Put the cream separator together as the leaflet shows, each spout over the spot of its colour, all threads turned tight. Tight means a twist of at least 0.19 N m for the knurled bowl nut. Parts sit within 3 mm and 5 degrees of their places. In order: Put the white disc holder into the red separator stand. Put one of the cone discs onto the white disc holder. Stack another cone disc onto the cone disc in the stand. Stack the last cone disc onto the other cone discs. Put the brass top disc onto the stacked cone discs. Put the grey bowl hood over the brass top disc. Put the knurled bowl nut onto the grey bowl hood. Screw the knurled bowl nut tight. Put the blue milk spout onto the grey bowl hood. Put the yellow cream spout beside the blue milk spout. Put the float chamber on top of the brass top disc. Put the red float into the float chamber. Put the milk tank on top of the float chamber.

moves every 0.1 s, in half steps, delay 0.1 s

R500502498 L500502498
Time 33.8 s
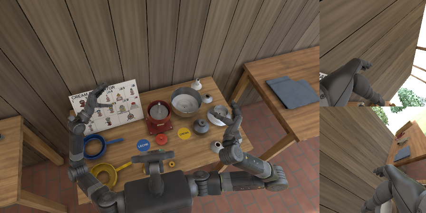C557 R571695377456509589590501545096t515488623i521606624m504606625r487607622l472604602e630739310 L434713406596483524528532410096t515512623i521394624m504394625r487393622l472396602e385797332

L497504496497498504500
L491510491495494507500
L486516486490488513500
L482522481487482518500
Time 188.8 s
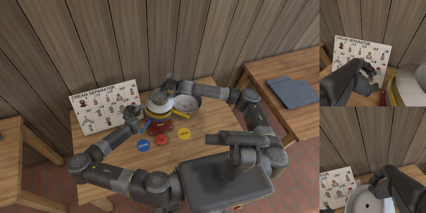C557 R503738437436577502518512598000t514540624i524551625m506552625r490543556l478542551e607708395 L467761412539577551580500440020t515471624i524436625m506436625r490459566l479461559e421709312

R500516496
R498528496498500502500
R498536498
R500536498
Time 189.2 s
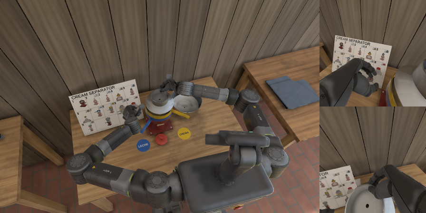C557 R503742436435576501517513598000t514540624i524551625m506552625r490543556l478542551e607711395 L467761412539577551580500440020t515471624i524436625m506436625r490459566l479461559e421709312

R502530498
R502520498
hold
R502502498
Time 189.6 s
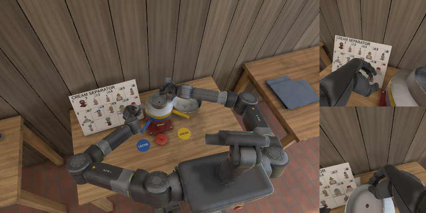C557 R503747436435576501517513598000t515540624i524551625m506552625r490543556l478542551e607713394 L467761412539577551580500440020t515471624i524436625m506436625r490459566l479461559e421709312

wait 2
Lt500501501i500497501
Lt500509502i499487503m499506496
Lt500524502i496474502m499518477
Lt501534499i493466498m500520461
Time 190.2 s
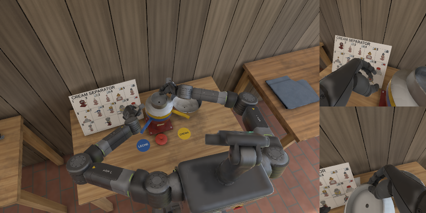C557 R503747436435576501518513598000t515540624i524551625m506552625r490543556l478542551e607713394 L467761412539577551580500440028t514477626i523427627m505440622r490459566l479461559e421709312

Lt501530497i494473496m501512463
Lt500519497i495485497m501504476
Li498494498
Lt500503499m500500494
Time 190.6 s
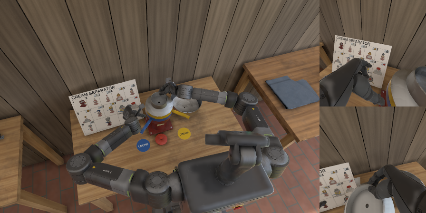C557 R503747436435576501518513598000t515540624i524551625m506552625r490543556l478542551e607713394 L467761412539577551580500440070t515512623i516395624m506457578r490459566l479461559e421709312

Lm500499496
Rt504517493i498493497m500491495 L510498494t500495501i499505501
R502502500t499500500i500499500m500499500 L525494481498500502500t500490502i499510501
R502500500t500499500i500501500m500501500 L547488468496500504500t500485501i500511500
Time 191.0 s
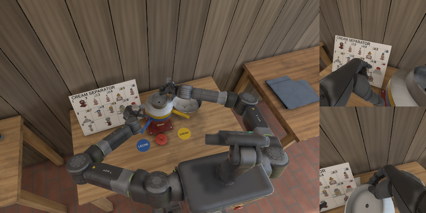C557 R503747436435576501518513598000t515539624i524551625m507552625r490543556l478542551e607713394 L468761412538577551580500440065t515509624i515402626m506456574r490459566l479461559e421709312

Rt500499500i500502500m499502500 L566484455494502506500t500487501
R504490500t500499500i500503500m500502500 L580482445490502506500t500490500i500502498
R508474498t500498500i500503500m500503500e506480506 L589480436488504509500t500489500i500505499
R524462499t500492500i500510500m500508500r500499502l501498502 L593486436488504509500t500490500i500511500e522508555
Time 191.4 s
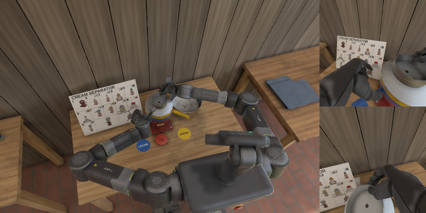C557 R503746436435576501518514598002t514537624i524553625m506555625r490543556l478542551e607713394 L481757402536581547579500439045t515494625i515411625m506456574r490459566l479461559e422710315

R550460500502502500500i500510500m500509500r500498506l500499502 L595502436486504511500t500490500i500512500e533518569
R578464503504504500500i500508500r500500505l501498506 L588528440486504511500t500496500e545530570
R596476502504508500500t501498500r500500503l500499504 L576560449486504511500t501493499i501508499m500500499r500500499l500500499
R604490502504510500500r500500502 L553584466486504511500t500502500i500502500m501500500r500501500l500501500
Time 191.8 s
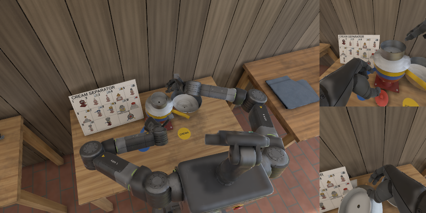C557 R515738437435576504520511597019t514529624i524563625m506564625r490541561l479540555e615708395 L499760389531587538577500437029t515484625i515423625m506456574r490459566l479461559e429714328

R606498499504512500500m500501500r500500502l500500502 L529602481486504511500t500497500i500502500m500500501e537550524
R606502501506512500500i500501500r500500502e589496474 L512612495486504511500t500492499i500509499m500500499r500500499e529542513
R604504502506514498500r500500502 L502614504488504511500t501479495i502520495m500500497r500500497l500499498e526540507
R606504501506514498500l501500501 L499608514490504508500t500498500i500502500m499500500r500499500l500499500e524536505
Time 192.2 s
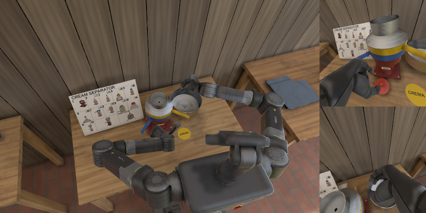C557 R536737437436576513528508596021t515529624i524564625m506565625r490541564l478540558e634708390 L505781385525592529576500435018t515477624i516431625m506456574r490460565l479461559e437724334

R606506499506514498500r500499501 L495598524492504506500t500507501i499491502m500500501r500500501l500500501e524530507
R606506499506514498500r500499501l500500501 L493574532494502506500t499511502m500500502r500500502e520520509
R606504501506512498500 L491548534e517510511
R600504502504512498500r500500501 L493524528
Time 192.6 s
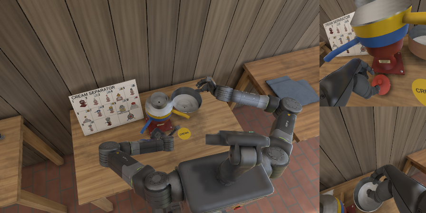C557 R559738438439576522538503592021t515529624i524565625m506565625r490540565l478539559e651707382 L504799391521595523574500433022t515479624i515427626m506457574r490460566l478461560e442731335

R590506502504510498500r500500501 L495510514500500500500
R572504501502508498500
R556502500502504498500
R536502500
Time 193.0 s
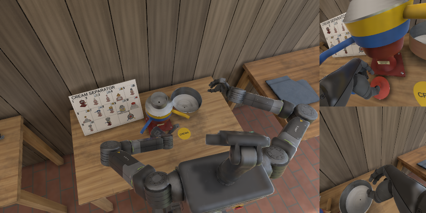C557 R576739439442576528544501590021t515529624i524565625m506565625r490540566l478539559e664705372 L503801393521595523574500433023t515480624i515426626m506457574r490460566l478461560e443731336

hold
R502502500500502500500
hold
R498500498500500500500
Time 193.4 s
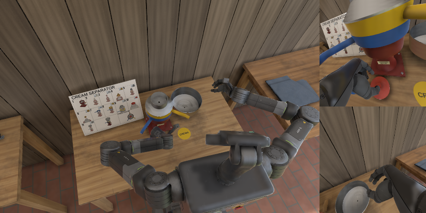C557 R580739439442576529545500589021t515529624i524565625m506565625r490540566l478539559e667705368 L503801394521595523574500433023t515480624i515426626m506457574r490460566l478461560e443731336

L500504500t500497500i500504500
L500516500t500495500i500506500
L502532500i500506500
L502548498t500496500i500506499
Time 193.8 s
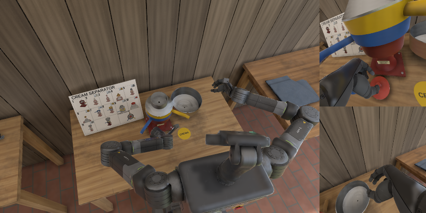C557 R580739439442576529544500590021t515529624i524565625m506565625r490540566l478539559e667705369 L503803394520595523574500433018t515477624i515431626m506457574r490460566l478461560e444732336

L502556500t500497500i500506499
L500552500t500497500i500505500e514518501
L500540500500500500500t500496500
L500522500t500496500i500504500
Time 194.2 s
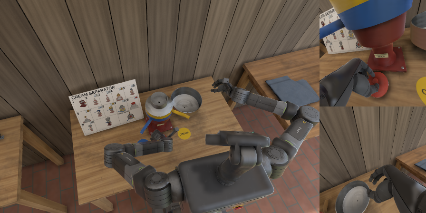C557 R580739439442576529545500590021t515529624i524565625m506565625r490540566l478539559e667705369 L503814394521595523574500433011t515473624i515437625m506457574r490460566l478461560e447736335

Lt500496500i500505500
Lt500496500i501505500
R500502500 Lt500495500i500500499
Lt500498499i501503499
Lt500493498i501508498m500500498r500500498l501500499
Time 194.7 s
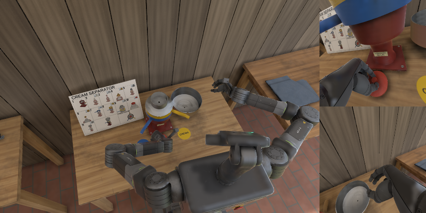C557 R580739439442576529545500590021t515529624i524565625m506565625r490540566l478539559e667705369 L503815394521595523574500433006t516470624i516440625m506456574r490460566l478461560e447737336

Lt501489497i502514496m500500497r500500497l501500497
Lt501487496i502514495m500500497
Lm500500497r500500497l501500497
Lm500500497r500500497l501499497
Lm500500497r500500497
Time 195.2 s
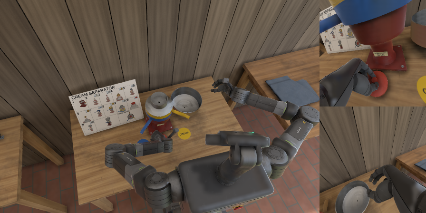C557 R580739439442576529545500590021t515529624i524565625m506565625r490540566l478539559e667705369 L503815394521595523574500433005t516469624i516442625m506456570r490460562l479461556e447737336

L506498494m500500497r500500497l500500498
L513486483500502500500m500500497r500500497l500500498
L521464475500504500500t500489497i501511497m500500497l500500498
L523438475500508500500t500493498i501507498m500500497r500499498l500499498
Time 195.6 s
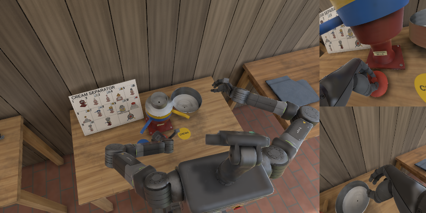C557 R580739439442576529545500590021t515529624i524565625m506565625r490540566l478539559e667705369 L506812391521595523573500432005t515469624i516442625m506456566r491460558l479460553e447737335

L519416479500512500500t500494499i501506499m500499498l500499499e476462507
L513402485500518500500t501493499i501507498r499498500l500499500e470448509
L506396492500520500500t501491498i501509497r499498500l500499500e466440505
L504396496500522498500t501490497i501510496m500500499r499499499e466438501
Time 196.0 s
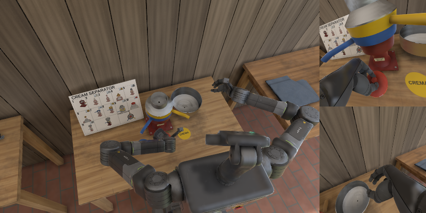C557 R580739439442576529545500590021t515529624i524565625m506565625r490540566l478539559e667705369 L509792388523595520565500424006t515469624i516442626m507455564r490458558l479459552e441728336

L502394500500524498500t502488497i502511496r500499498l500499499e466434499
L500392500500524500500t502487496i502512496e466432495
L498392500500524500500t502488497i502511497m500500499e468430491
L498392500500526500500t501491497i501509497e469430487
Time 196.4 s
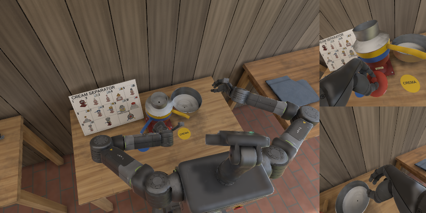C557 R580738439442576529545500590021t515529624i524565625m506565625r490540566l478539559e667705368 L509770387527595516552500414005t515469624i516442626m507455563r490457556l478458551e434714336

L498394502498526500500e471432485
L498394506498526500500e473430483
L497396516500526500500e479432483
L493400528500526500500e483438483
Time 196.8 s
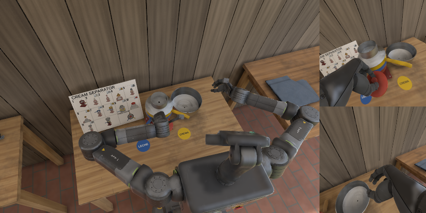C557 R580739439442576529545500590021t515529624i524565625m506565625r490540566l478539559e667705368 L509750388529595511537500407006t515469624i516442625m507455563r490457556l478458551e430703333

L486410547500526498500e491446486
L481426569500524498500
L476452585500522500500
L474476595500522500500
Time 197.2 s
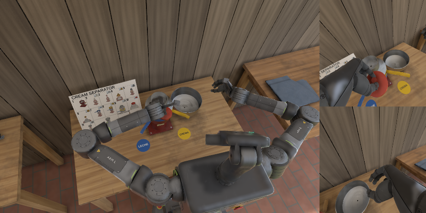C557 R580739439442576529545500590021t515529624i524565625m506565625r490540566l478539559e667705369 L505732402530595505518499402006t515469624i516442625m507455563r490457556l478458551e428691332

L472494597502520500500
L474504591502516500500t502489498i502510497e519502529
L479510573502512500500t502487497i502511496e517502525
L484514553t502486496i502512495
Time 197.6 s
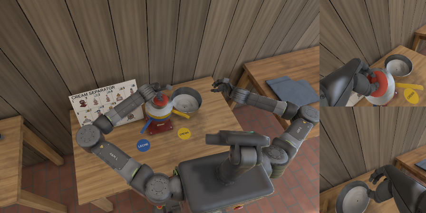C557 R580739439442576529545500590021t515529624i524565625m506565625r490540566l478539559e667705368 L501731419531595501506499400006t515469624i516442626m507455563r490457556l478458551e431691336

L491516528500502500500
L496508510
Li502513496
hold
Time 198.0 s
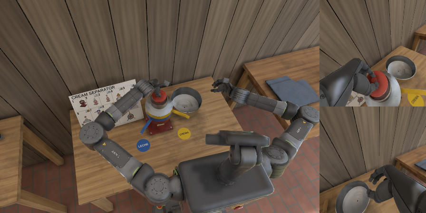C557 R580739439442576529545500590021t515529624i524565625m506565625r490540566l478539559e667705369 L499733425531595501504499400005t516468624i516442625m507455563r490457556l478458551e433692339

hold
hold
hold
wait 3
L502514496502500502500
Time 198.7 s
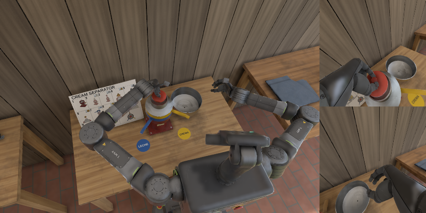C557 R580739439442576529545500590021t515529624i524565625m506565625r490540566l478539559e667705368 L499733424531595501505499400005t516468624i516441626m507455563r490457556l478458551e433692339

L502530496
L502548496502500502500
L502554498
L500550498502500500500
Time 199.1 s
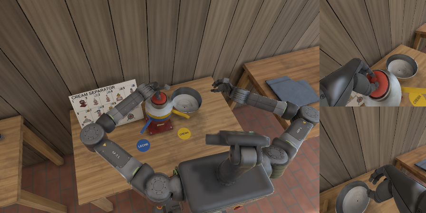C557 R580739439442576529545500590021t515529624i524565625m506565625r490540566l478539559e667705368 L499740424530595502504501400005t516468624i516441626m507455563r490457556l478458551e433694339

L500536498
L498520498
hold
hold
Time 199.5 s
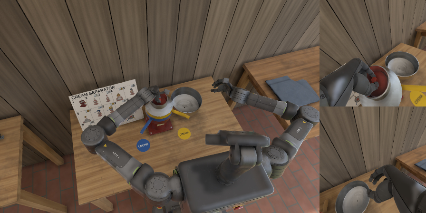C557 R580739439442576529545500590021t515529624i524565625m506565625r490540566l478539559e667705368 L499746424530595503504502400005t516468624i516441626m507455563r490457556l478458551e433699339

hold
Rt500499500i500502501
Rt500490502i500512503m500507502r500500503l501499501
Rt499476502i499526502m500520503r499501525l502496513
Rt500467500i498531500m499531502r497527550l499509538
Rt500470497i497527496m498531499r497559549l494540547
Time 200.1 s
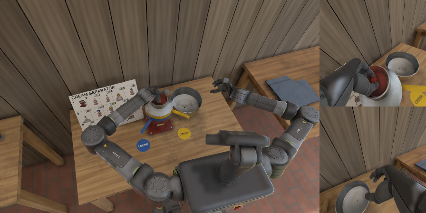C557 R580739439442576529545500590053t515513627i524584628m506578628r489539583l480536568e667705368 L499746424530595503505502400005t516468624i516441626m507455563r490457556l478458551e433699338

Rt501481496i498516496m498522497r499558528l492567526
Rr500534507l494551506
Rt500496499r501514498l499528493
Rr500509498
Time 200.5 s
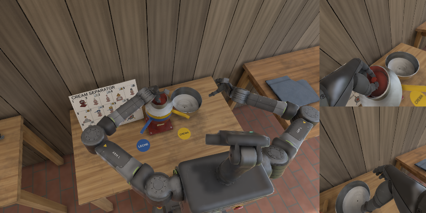C557 R580739439442576529545500590096t515489623i521606624m504606625r488599623l472599605e667705368 L499746424530595503505502400005t516468624i516441626m507455563r490457556l478458551e433699338

Rl500504498
hold
R500502500t500502501i500494502m500498500r500497500l500498501 Lt501490497i502511496
R498514506498504500500t500508502i500487502m500492500r500491500l500494503 Lt501496499i501504499
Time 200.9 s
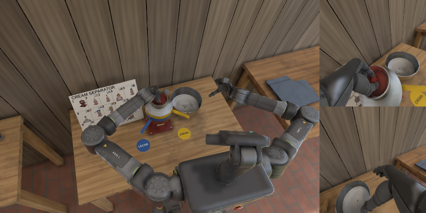C557 R580739439442576529545500590096t515487623i521606624m504606625r488607621l472604603e667705368 L499746424530595503505502400005t516468624i516441626m507455563r490457556l478458551e433699339

R495530516494510500500t500512501i500484501m500488500r500488500l500492504 L500496498t500501500i500499500
R493546526488516499500t500514501i500489500m500488500r500488500 L496482498t500501500
R491554532484520499500i500490499m500488500r500488500l501495503e459516536 L490464496t500502500i499498500
R491558534482526499500i500489500m500488500r500488500l501492503e454516538 L465458485500492498500t500502500i499498500e479474475
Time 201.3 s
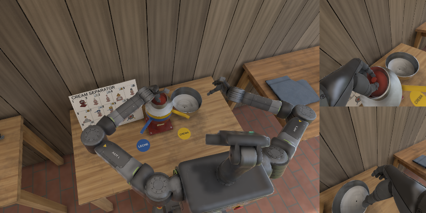C557 R579746443445578529552505585074t515502626i521589625m504593625r488592621l472596607e664707372 L499743424530595503505502400008t515470624i516440626m507455563r490457556l478458551e433698338

R491558534482528501500t500503498i500488500m500488500r500488500l501491502 L441462475500482494500t500505500i499494500m500500501r500500501l500500501
R491558534480530501500t500508499i500488500m500488500r500488500l500489501 L427474467502474490500t500504500i500493500m500501505r500500503l501502503
R491558534480530503500t500510500i500490500m500488500r500488500l499492499 L429488467501468488500t500502500m500501504r500501503l500501503
R491556534480530503500t500512500i500495500m500490500r500495500l499494499 L435496471503464486500i500498500m500501507r500502506l501502505
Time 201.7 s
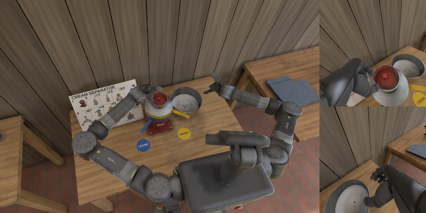C557 R577759452450582528569518570048t515511624i521572625m504575625r488575622l473580610e651713381 L485736418535593509522502402015t515475624i515433626m507456567r490458559l478460553e425695327

R495556532480528505500t500511500i500497500m500495500r500495500l500493499 L441500473503462486500t500499500m500500504r500501504l500501503
R495558534482528505500t500510500m500497500l500495500 L443504472503462488500m500499504r500500504l500500503
R494562536482530507500t501505499i500495499m500497499l500494500e443520522 L445504474505462488500m500500502r500500502l500500502
R491564534484526507500t501500500i500499500m500499500l500499500e443518520 L447506474505464488500m500501503r500500502e484500451
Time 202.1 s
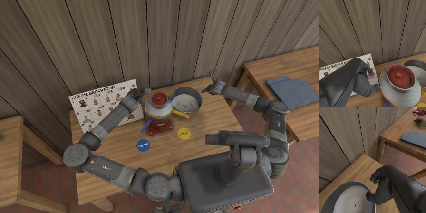C557 R576770458453584526580528553033t515522624i521569625m504570625r488570622l473574609e643717384 L475736414539590521544501410015t515474624i515432626m507456571r490459563l478460557e422696318

R493564532486524507500t500501500l500498500 L447506474505464488500m499500502r500500502l500500501
R497556524490516504500t500511498i500496499m500498499 L449504474508464490500m499500502r500500502l501500501
R499544516t499501500i500501500m499500500 L447506472510462490500r500501501
R500524506500502500500t500500501m500501500 L445506472510462490500m500500501
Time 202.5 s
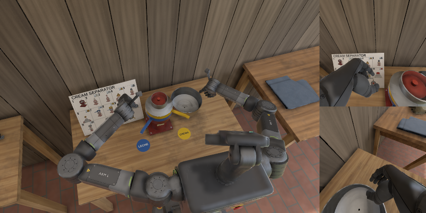C557 R575782465453584525585536538024t515528623i521566625m504568625r488570622l472572609e632721387 L463737410539585536566501425014t515474624i515432626m506457574r490459566l479461559e419697308

Rt500496501 L445506470510464490500
L443506470510466492500l500500501
L443504472510468494500
L449504476508474496500
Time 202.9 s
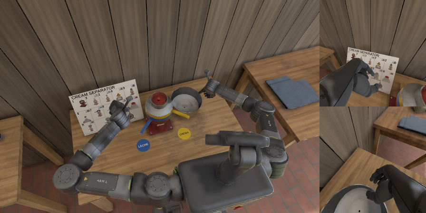C557 R575784465453584525585536538030t515524624i521569625m504569625r488570622l472572609e630722387 L450738404533578553585500447014t515474624i515432626m506457574r490460566l479461560e417698296

R502502500 L461504480506482498500
L478504489502490498500
hold
hold
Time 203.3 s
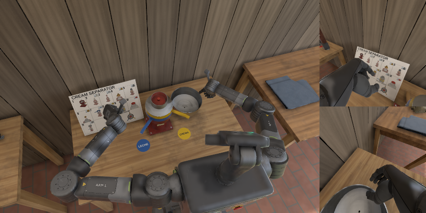C557 R575784465453584526585536538030t515524624i521569625m504569625r488570622l472572609e630722387 L444738402529577557589500455014t515474624i515432626m506457574r490460566l479461560e416698292

hold
L502500498
R500510498t500505500i500496500m500496500r500495500l500495500
R498528498500500502500
R496550496t500505500i500496500m500496500r500495500l500495500
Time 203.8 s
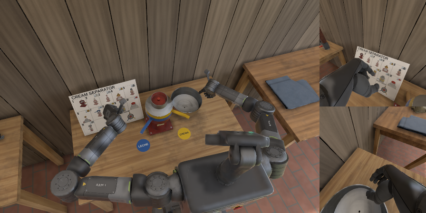C557 R575785465453584525585536538026t515527624i521567625m504567625r488567622l472569609e629724387 L444738402529577557589500455014t515474624i515432626m506457574r490460566l479461560e416698293

R494568496t500504500i500496500m500496500r500495500l500495500
R492572494t500504500i500496500m500496500r500495500l500495500
R494562494t500504500i500495500m500496500r500495500l500495500e478522495
R496542496t500504500i500495500m500496500r500495500l500495500e484510499
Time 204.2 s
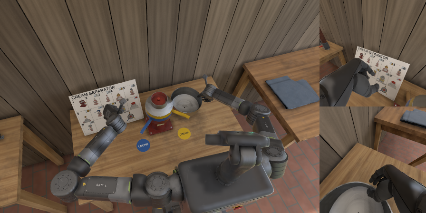C557 R573797465452584525585537538016t515531624i521562625m504563625r488562622l472564609e626728386 L444738402529577557589500455014t515474624i515432626m506457574r490460566l479461560e416698293

R500520498t500504500i500495500m500496500r500495500l500495500
Rt500504500i500495500m500495500r500495500l501494500
Rt499504500i500495500m500495500r500495500l501494500
R500500500t499504500i500495500m500495500r500495500
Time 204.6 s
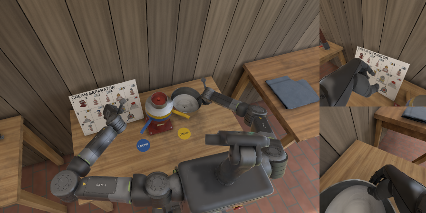C557 R573802464452584526585537538006t516536624i521556625m504558625r488556622l472557609e624730386 L444738402529577557589500455014t515474624i515432626m506457574r490460566l479461560e416698293

Rt499500500i500495500m500495500
Rt500505499i499497499m500499500r500497500l500498500
Rt502518493i499491496m500497498r500497500l500498500
Rt504531485i498486492m500495496
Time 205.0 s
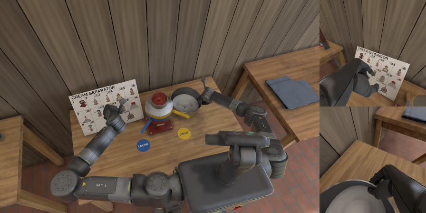C557 R573802464452584526585536538000t515537625i521553626m504553625r488550622l473552609e624730386 L444738402529577557589500455014t515474624i515432626m506457574r490460566l479461560e416698293

Rt505533482i498482490m500492495r501495497
Rt505531484i499481491r501494497
Rl500499500
hold
